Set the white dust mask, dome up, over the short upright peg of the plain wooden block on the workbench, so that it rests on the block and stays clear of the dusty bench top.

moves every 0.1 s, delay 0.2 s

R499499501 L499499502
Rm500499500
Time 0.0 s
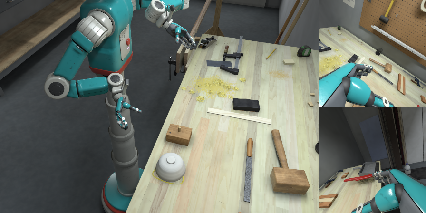C542 R477662418579534449444508418063t510492581i514569582m503570583r492570580l481569568e410644442 L523617466527537411419459459063t510508581i514431582m503430583r492430580l481431568e521603535

Ri499500500m500487499r500493501l500499501
Rt500500499i497500499m500471490r500472496l501484505
Ri496500498m501464475r501461481l504464497
Rt500500498i497500498m502474472r502467465l505460479
Rm501488480r501484469l503475470
Rr501497482l501493476
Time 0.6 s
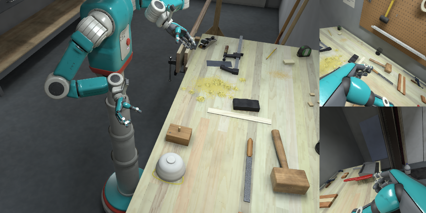C542 R477662418579534449444508418051t510493581i511568582m503540572r492542575l483550572e410643442 L523617466527537411419459458063t510508581i514431582m503430583r492430580l481431568e521603535

Rm500499495l500501490
R499500502l500501495
R503505502501499502500t500505497i500492494
R510514502502498505500t500510493i500490493m500500499
R516524502503498509500t501514500i501490502m500500499r500500499
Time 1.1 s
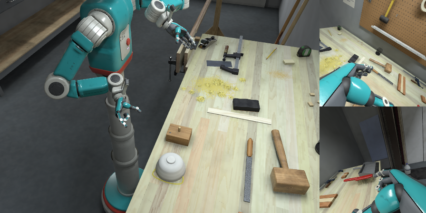C542 R477662419579535449444508418046t510493579i510569580m504528550r494527544l486526540e410644442 L523617466527537411419459458063t510508581i514431582m503430583r492430580l481431568e521603535

R521531502505497512500t500500498i500501499r499500500
R524535501506496514500t500501497i500500497
R525536501506496515500t500510498i501488496m500500499r500500499
R525536500506496515500t500499498i500500497m500501500r501500500
R526536499506496514500t500502499i500498499m500501500
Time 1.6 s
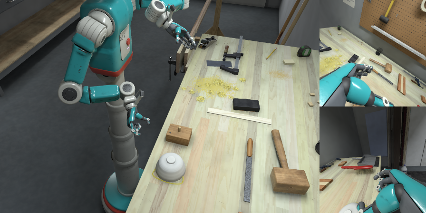C542 R487678419573553457447504415031t511503574i510559575m504529549r493527543l486526539e420650443 L523617466527537411419459458063t510508581i514431582m503430583r492430580l481431568e521603535

R524532497505497513500t499495497i500506498m500500501r500500501
R520528496505497511500
R515521497504498509500
R510514497502498506500t500499500i499501500
R505507498501499503500
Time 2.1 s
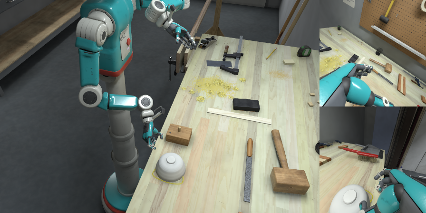C542 R500696417560573468452501412031t510503572i510558573m504529549r494527544l486526539e436656445 L523617466527537411419459458063t510508581i514431582m503430583r492430580l481431568e521603535

R501502500
R499500501
R499499501500500500500 L499500501
R499499501 L499500501
R502503500
R506509498
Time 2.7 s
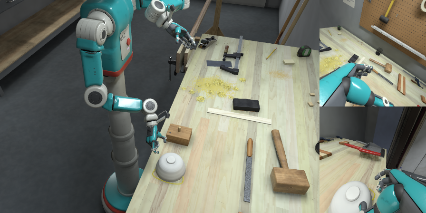C542 R502699416557576469453500412031t510503572i509559573m504529549r493527544l486526539e441656445 L523617466527537411419459458063t510508581i514431582m503430583r492430580l481431568e521603535

R510515495500500501500
R514519493
R515518493
R512515495
R508512497
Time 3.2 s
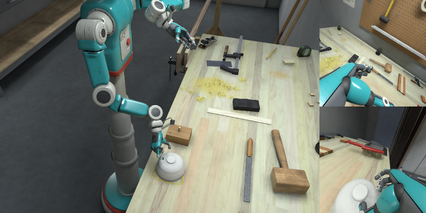C542 R507705414556577469453500412031t510503572i509559573m504529549r493527544l486526539e448657446 L523617466527537411419459458063t510508581i514431582m503430583r492430580l481431568e521603534

R504509498
R501506499501500500500
R500503500
R499501501
hold
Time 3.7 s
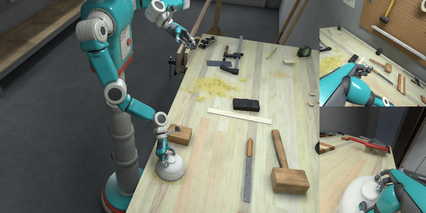C542 R511712411556577470453500412031t510503572i509559573m504529549r493527544l486526539e458655448 L523617466527537411419459458063t510508581i514431582m503430583r492430580l481431568e521603534

hold
Ri500499500
Rt501511500i501490500
Rt500503500i501496500m500500499r500500499
Rt500505499i501494499m500500498r500500498l500500498
Rt499503499i500496499
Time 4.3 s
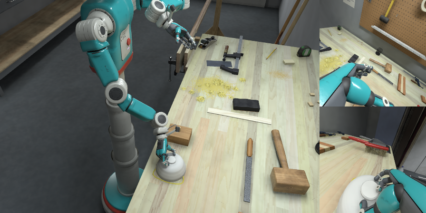C542 R512712411556577470453500412024t511507573i510554573m504529549r494527544l486526539e459655448 L523617466527537411419459458063t510508581i514431582m503430583r492430580l481431568e521603534

Rm500500498r500500498
Rt499504500i500497500m500500498r500500498l501500498
Ri501497500m500500498
Rt500505500i501495500m500500498r500500498
Rl500501499
R499496501i500495499m500500499r500501499
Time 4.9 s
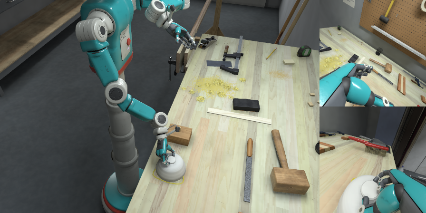C542 R511712411556577470453500412020t510510572i510551572m504529546r494526541l486526536e459655448 L523617466527537411419459458063t510508581i514431582m503430583r492430580l481431568e521603534

R500493501t500506499i500494499
R500485504499499500500t500505499i500495499
R500476509499497500500t500504499i500496499
R502470517500495499500l500500501e482502493
R505468528500492499500m500500501r500500501
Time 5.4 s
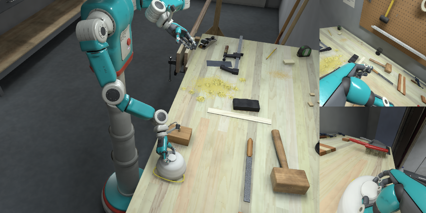C542 R512710412556577470453500412019t510510572i510550573m504529544r494527539l486527535e457655448 L524617466527537411419459458063t510508581i514431582m503430583r492430580l481431568e521603534

R508471538500489500500
R510476543500489500500
R511483546500489499500
R511489548500489499500
R510493545499490500500
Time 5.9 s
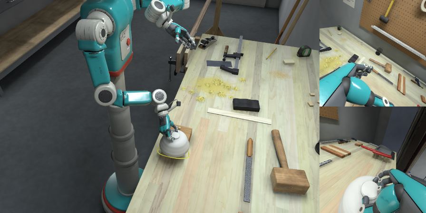C542 R516694430561577480469500405019t510511572i510550573m504529545r494527540l486527536e449657448 L523617466527537411419459458063t510508581i514431582m503430583r492430580l481431568e521603534

R509497539499491500500
R507500530500493499500
R504501521500495500500
R502501512500497500500e506499502
R500500505
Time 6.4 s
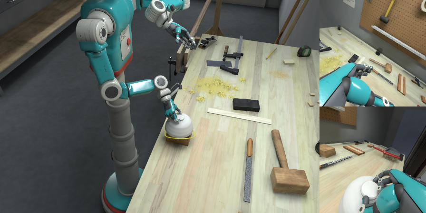C542 R521692449564576489484499401019t510511572i510550573m504529545r494527540l486527536e452659457 L523617467527537411419459458063t510508581i514431582m503430583r492430580l481431568e521603534

hold
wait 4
R498499500
hold
hold
R498501501
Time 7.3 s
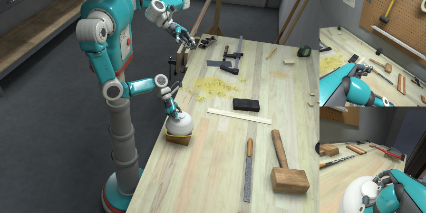C542 R522692452564576491486499401018t510511572i510550573m504529545r494527540l486527536e452659457 L523617467527537411419459458063t510508581i514431582m503430583r492430580l481431568e521603534

R499508501
R499515501
R500516501
R499514501
R499510501t501504500i500496499
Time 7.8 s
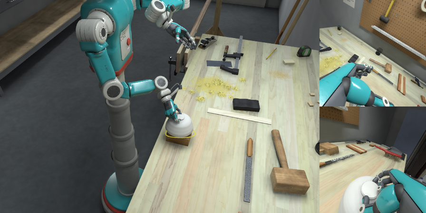C542 R522696452564576491486499401018t510511572i510549573m504529545r494527540l486527536e453659458 L523617466527537411419459458063t510508581i514431582m503430583r492430580l481431568e521603534

R499507500
R499503500
hold
hold
Ri500497499
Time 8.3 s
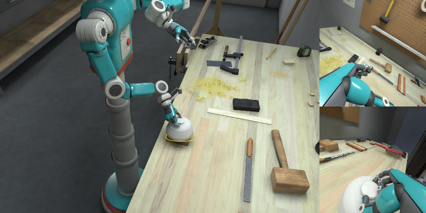C542 R522701452564576491486499401018t511511572i511549573m504529545r494527540l486527536e454658459 L523617467527537411419459458063t510508581i514431582m503430583r492430580l481431568e521603534

Rt500501500i500499500
Rt500499500i500501500
Rt500496500i500503500
Rt499494500i499505500
Rt498491500i499510500m500500502r500500501l500499501
Rt498494500i499510500m500500503l500499502
Rt499497500i500507500m500500503r500500501l500499502
R498498500i500501500m500500502r500500501
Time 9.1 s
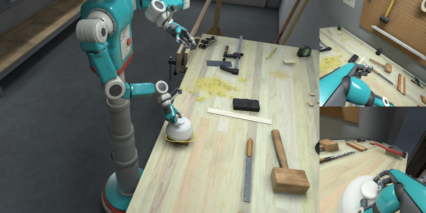C542 R522701452564576491486499401027t511505573i510555573m504529545r494527540l486527536e454659459 L523617467527537411419459458063t510508581i514431582m503430583r492430580l481431568e521603534

R495494501t500501499i500498500r500500501l500500501
R491487501m500500501r500500501
R484477502r500499502l500500501
R477469503
R470463504
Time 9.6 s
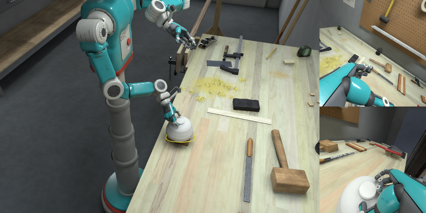C542 R520698453564576491486499401031t510503572i510560573m504529548r494527542l486526538e452659459 L523617467527537411419459458063t510508581i514431582m503430583r492430580l481431568e521603534

R467462505e475499490
R471468504e481498491
R479477503
R489487502
Rt500499500
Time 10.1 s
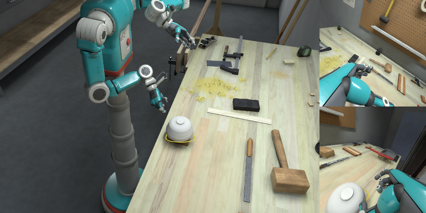C542 R506681454564576491486500401031t510503572i510559573m504529549r494526543l486526539e439659454 L523617466527537411419459459063t510508581i514431582m503430583r492430580l481431568e521603534

hold
hold
hold
hold
hold
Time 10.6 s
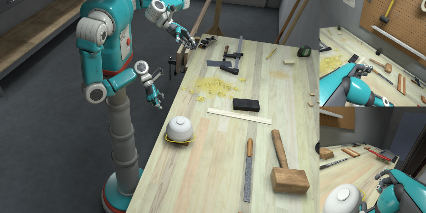C542 R504678455564576491486500401032t510502572i510559573m504529549r494526543l486526539e437659454 L523617466527537411419459458063t510508581i514431582m503430583r492430580l481431568e521603535

hold
hold
hold
hold
hold
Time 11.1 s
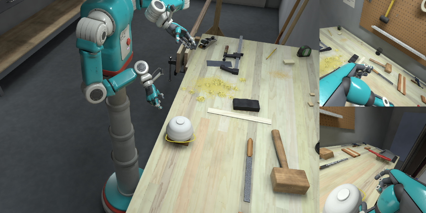C542 R504678455564576491486500401032t510502572i510559573m504529549r494526543l486526539e437659454 L523617466527537411419459458063t510508581i514431582m503430583r492430580l481431568e521603534

done
